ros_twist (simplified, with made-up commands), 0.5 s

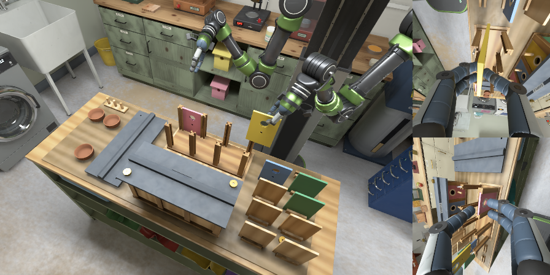R 309 -544 328, 61 -13 -78, -79 -20 -58, 21, tips 0 -20 145, 12 19 147, -12 19 147. L 454 -154 324, -6 -35 -94, 100 -4 -5, 3, tips 0 10 145, 12 -10 146, -12 -10 146. Base. Camera 1091 -156 936, -58 -23 -78, -41 91 4

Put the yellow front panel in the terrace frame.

right_twist: {linear: {x: 0.000, y: -0.001, z: 0.000}, angular: {x: 0.00, y: 0.00, z: 0.00}}
right_gripper: {position: 0.021}
right_thumb: {thumb_x: 0.000, thumb_y: 0.000, thumb_z: 0.000}
right_index: {index_x: 0.000, index_y: 0.000, index_z: 0.000}
right_middle: {middle_x: 0.000, middle_y: 0.000, middle_z: 0.000}
left_twist: {linear: {x: -0.053, y: -0.130, z: 0.036}, angular: {x: 0.03, y: 0.07, z: 0.01}}
left_gripper: {position: 0.000}
left_thumb: {thumb_x: 0.000, thumb_y: 0.000, thumb_z: 0.000}
left_index: {index_x: 0.000, index_y: 0.000, index_z: 0.000}
left_middle: {middle_x: 0.000, middle_y: 0.000, middle_z: 0.000}
cmd_vel: {linear: {x: 0.000, y: 0.000}, angular: {z: 0.000}}
